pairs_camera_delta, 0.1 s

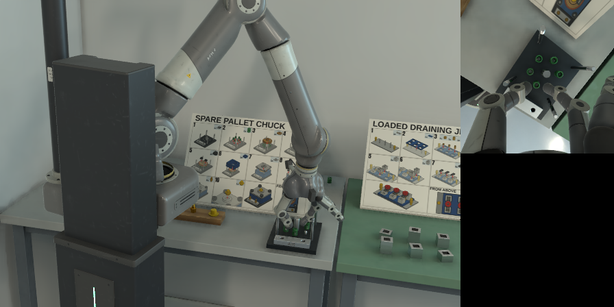R 190 193 1726, -8 82 56, 94 -12 31, 21, tips 0 -23 176, 30 125 157, 0 21 178, -30 124 157. Base. Camera 1575, 3 -94 -34

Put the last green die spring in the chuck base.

position x=+0 y=-14 z=-5 rotation rx=-0.1 ry=-0.1 rz=+0.1 grip=+1 thumb thumb_x=+0 thumb_y=-1 thumb_z=+0 index index_x=+0 index_y=+0 index_z=+0 middle middle_x=+0 middle_y=+0 middle_z=+0 ring ring_x=+0 ring_y=+0 ring_z=+0
